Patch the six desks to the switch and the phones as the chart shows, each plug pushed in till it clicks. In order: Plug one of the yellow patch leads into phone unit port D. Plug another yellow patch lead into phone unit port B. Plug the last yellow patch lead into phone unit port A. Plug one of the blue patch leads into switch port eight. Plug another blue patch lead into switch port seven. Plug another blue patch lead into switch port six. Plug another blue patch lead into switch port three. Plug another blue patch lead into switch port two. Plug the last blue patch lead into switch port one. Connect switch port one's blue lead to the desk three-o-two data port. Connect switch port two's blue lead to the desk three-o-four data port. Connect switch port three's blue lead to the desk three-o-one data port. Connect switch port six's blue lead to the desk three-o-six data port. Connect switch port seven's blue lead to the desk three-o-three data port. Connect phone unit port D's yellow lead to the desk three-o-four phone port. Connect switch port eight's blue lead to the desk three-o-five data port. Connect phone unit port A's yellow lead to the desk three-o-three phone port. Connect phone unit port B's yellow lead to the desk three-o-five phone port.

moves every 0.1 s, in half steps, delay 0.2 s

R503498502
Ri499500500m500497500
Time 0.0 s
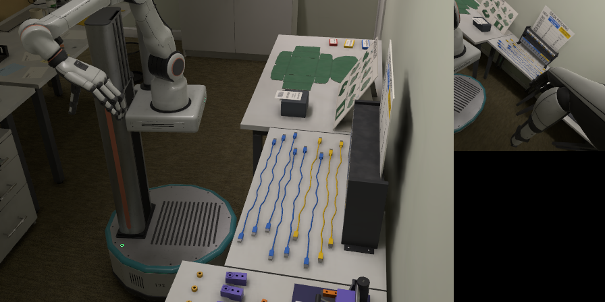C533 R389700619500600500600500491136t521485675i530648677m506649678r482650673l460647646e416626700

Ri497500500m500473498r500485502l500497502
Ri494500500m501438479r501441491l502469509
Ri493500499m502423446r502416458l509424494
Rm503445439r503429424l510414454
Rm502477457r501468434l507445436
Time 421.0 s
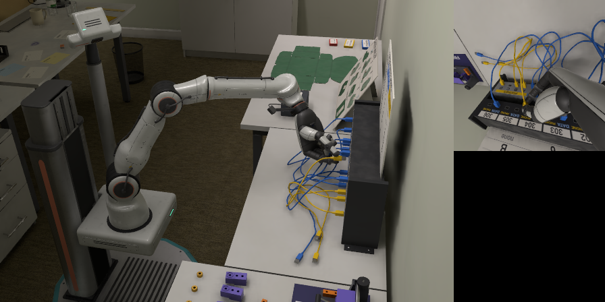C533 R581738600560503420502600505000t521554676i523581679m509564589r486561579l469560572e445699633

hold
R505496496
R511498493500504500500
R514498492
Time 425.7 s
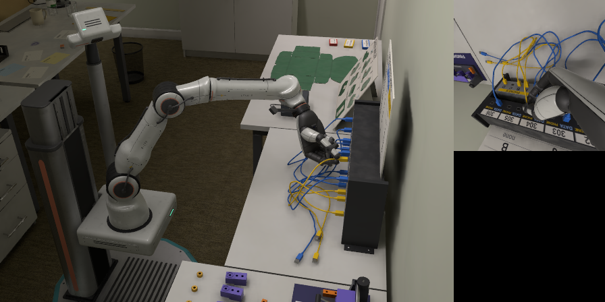C533 R581738598559500419501600501000t522559676i523581677m509562595r486558584l470558576e446701634

R500496500
R503496499m500501497r500502498l500501498
R507496497
R512496496
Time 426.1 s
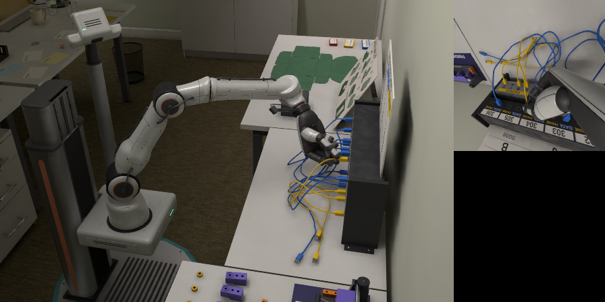C533 R582738598559500419501600501000t522560676i523582677m509562591r486558581l469559573e447701634

R515496495m500501499r499502499
R519496493
R520496491
R518498490
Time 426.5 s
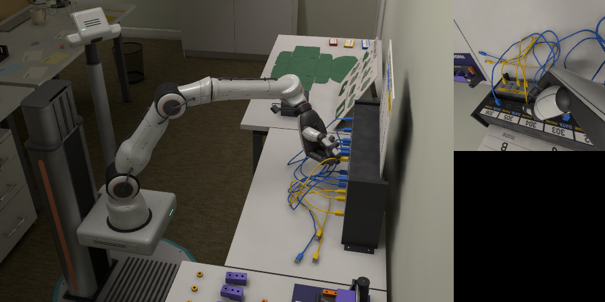C533 R583738598558501419500600501000t523560676i523582676m509564589r486561579l469559572e448702634

hold
hold
R513496491
hold
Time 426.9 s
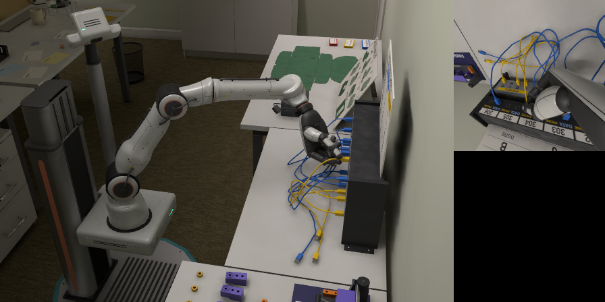C533 R584738598558501419500600501000t524560676i523582677m509564589r485561579l469560572e449703634

R509496494
R502496494
R499494494t499515494i501486495m500499501r500500501l500500501
R499496494t499504497i501493498m500497505r500499502l500500504
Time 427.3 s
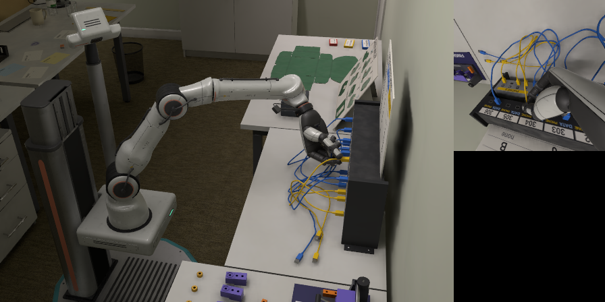C533 R584738598558501419500600501000t524560676i523582677m509564589r485561579l469560572e449703634

R500496496t498492500i500500501m500499509r500498507l501498507
Rt498488501i500502502m499499510r500497508l501497506
Rt498488501i499503501m499500508l501498506
Rt499493501i499502501r500500503l501499504
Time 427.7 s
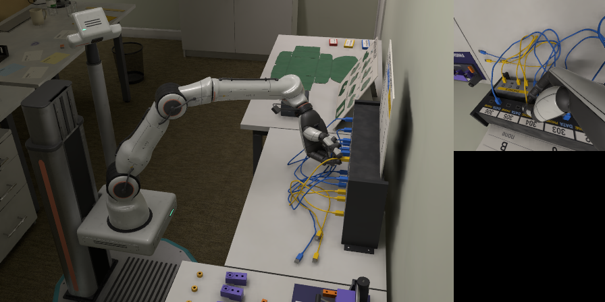C533 R584738598559500419500600501000t523556675i523583677m509562596r486559584l469558577e448702634

Rt500498500i499501500m500500505r500500503l501499505
Rm500501506r500500503l501499506
Rt500501500m500501506r500500503l501499506
Ri500498499m500501506r500500503l501499505
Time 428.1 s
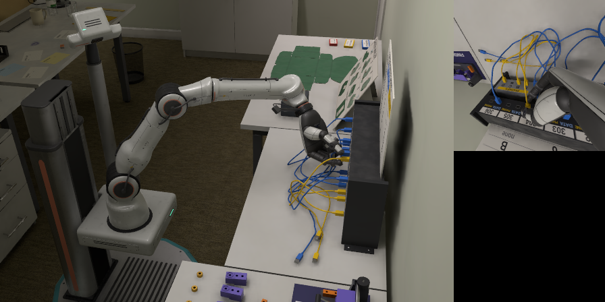C533 R584737598559500419501600501006t521547676i522587679m509561602r486558590l470556583e448702634

Rr500499502l501500503
R494498501l501500502
R486498515i500498500l501500501
R471498531t500496500i499503500m500501501
